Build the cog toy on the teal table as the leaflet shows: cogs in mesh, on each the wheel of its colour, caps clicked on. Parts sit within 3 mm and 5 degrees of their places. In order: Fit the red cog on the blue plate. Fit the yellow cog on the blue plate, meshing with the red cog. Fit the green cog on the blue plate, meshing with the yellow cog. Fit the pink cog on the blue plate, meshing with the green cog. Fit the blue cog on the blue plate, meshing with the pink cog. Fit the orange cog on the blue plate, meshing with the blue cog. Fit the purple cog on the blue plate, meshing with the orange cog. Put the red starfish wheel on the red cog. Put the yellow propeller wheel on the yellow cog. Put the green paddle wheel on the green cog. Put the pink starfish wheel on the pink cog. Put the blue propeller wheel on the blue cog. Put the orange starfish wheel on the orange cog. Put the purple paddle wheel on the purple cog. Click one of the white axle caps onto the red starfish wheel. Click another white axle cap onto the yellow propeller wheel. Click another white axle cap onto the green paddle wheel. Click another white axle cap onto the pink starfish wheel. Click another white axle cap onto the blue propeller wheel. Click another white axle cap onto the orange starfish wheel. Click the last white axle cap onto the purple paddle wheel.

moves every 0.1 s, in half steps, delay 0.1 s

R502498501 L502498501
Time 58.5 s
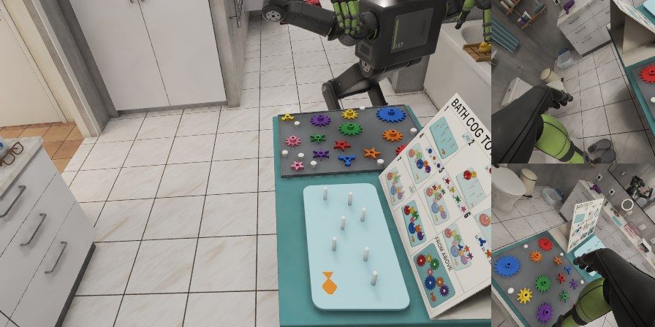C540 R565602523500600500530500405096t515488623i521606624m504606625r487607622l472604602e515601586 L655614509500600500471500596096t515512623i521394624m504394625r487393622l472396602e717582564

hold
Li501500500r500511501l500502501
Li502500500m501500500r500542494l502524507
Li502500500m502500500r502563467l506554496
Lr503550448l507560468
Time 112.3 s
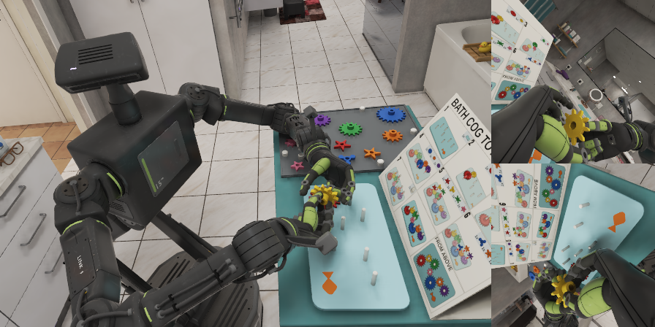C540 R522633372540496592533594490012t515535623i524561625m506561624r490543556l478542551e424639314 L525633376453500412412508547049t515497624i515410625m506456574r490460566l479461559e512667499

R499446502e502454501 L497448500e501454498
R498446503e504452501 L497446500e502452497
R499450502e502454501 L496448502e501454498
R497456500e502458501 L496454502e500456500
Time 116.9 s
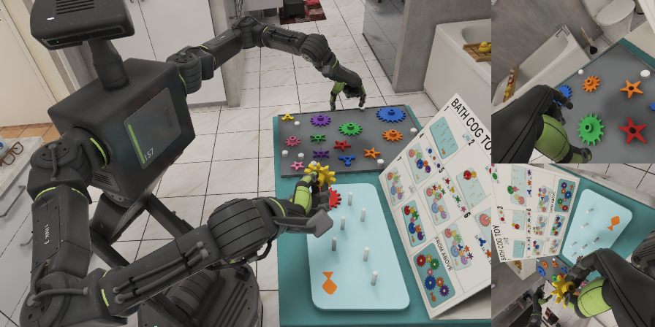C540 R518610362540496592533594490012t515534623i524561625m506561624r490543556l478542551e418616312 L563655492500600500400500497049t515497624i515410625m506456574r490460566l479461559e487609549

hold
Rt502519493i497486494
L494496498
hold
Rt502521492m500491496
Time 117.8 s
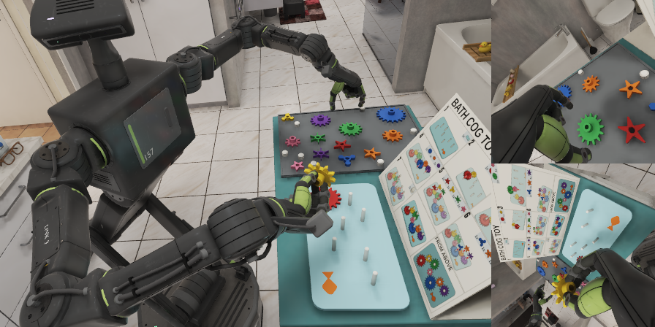C540 R518610362540496592533594490012t515534623i523561624m506561624r490543556l478542551e418616312 L562654491500600500400500497049t515497624i515410625m506456574r490460566l479461559e487609549

R499498504494500498500t503523491
R502500507487500497500
R504504511479500494500
R508506516473498492500
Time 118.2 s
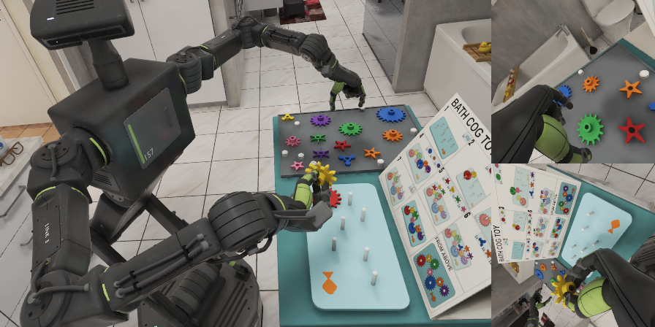C540 R518611363540501592535592483012t515534623i523561624m506561624r490543556l478542551e419615312 L562654491500600500400500497049t515497624i515410625m506456574r490460566l479461559e487609549

R509504520469498488500
R511506521466496488500
R513506523465496490500
R513508523465494490500
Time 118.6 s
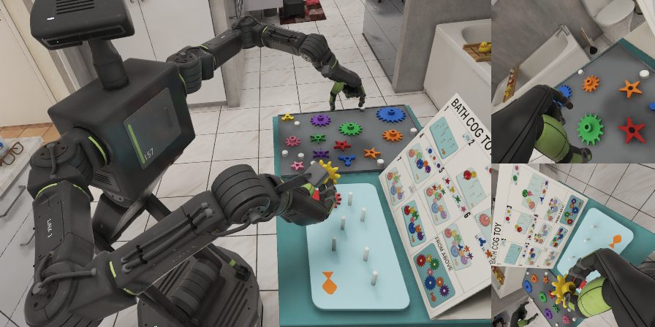C540 R521613367538520590543583464012t515534623i523561624m506561624r490543556l478542551e422611313 L562654491500600500400500497049t515497624i515410625m506456574r490460566l479461559e487609549

R513506523466494488500
R511506521465492490500t503522491 L497496498
R510506523465490490500
R511508521466490491500
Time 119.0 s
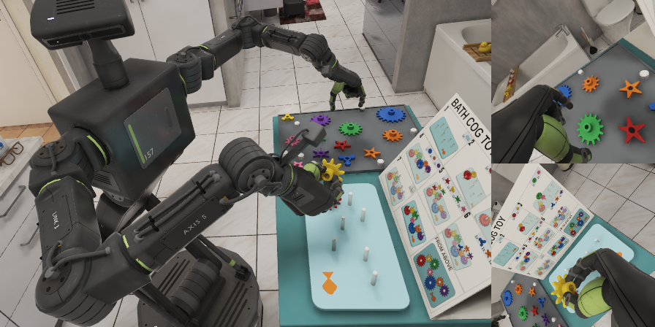C540 R524616372536540584552567446012t515534623i523561624m506561624r490543556l478542551e427607315 L562654491500600500400500497049t515497624i515410625m506456574r490460566l479461559e487609549

R513508523466488491500
R513506523466488491500e529476518
R511508524466486491500e526474518
R511508524468484492500
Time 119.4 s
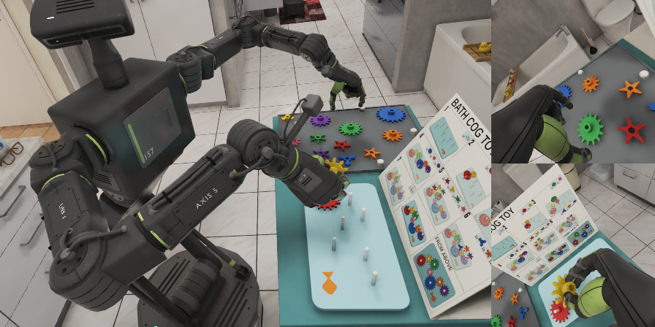C540 R527619377532558575561548437012t515534623i523561624m506561624r490543556l478542551e433603319 L562654491500600500400500497049t515497624i515410625m506456574r490460566l479461559e487609548

R511508524467484494500
R514504524467484494500
R514508524467482497500
R513510523468482498500
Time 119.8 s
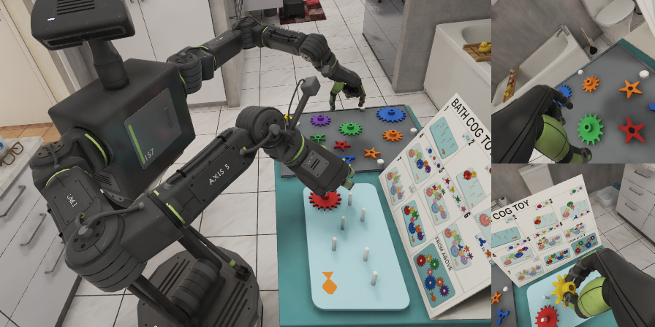C540 R531622382527574562571529436012t515534623i523561624m506561624r490543556l478542551e438599323 L562654491500600500400500497049t515497624i515410625m506456574r490460566l479461559e487609548

R511510524470482496500
R511508524470480496500
R511508524470480499500
R514508524469478501500
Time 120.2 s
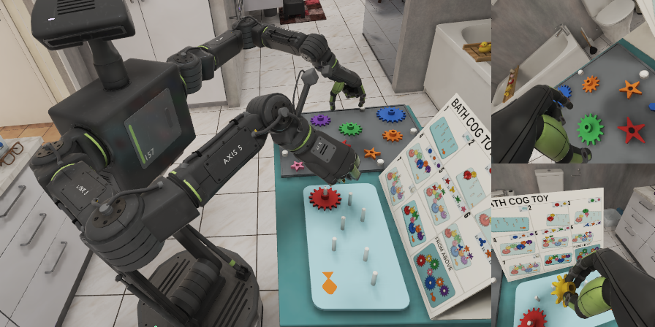C540 R534625387520586547581513442012t515534623i523561624m506561624r490543556l478542551e445596329 L562654491500600500400500497049t515497624i515410625m506456574r490460566l479461559e487609548

R514510524470478502500
R513510526470478502500
R513512526472476503500
R515518530473476505500e529488541
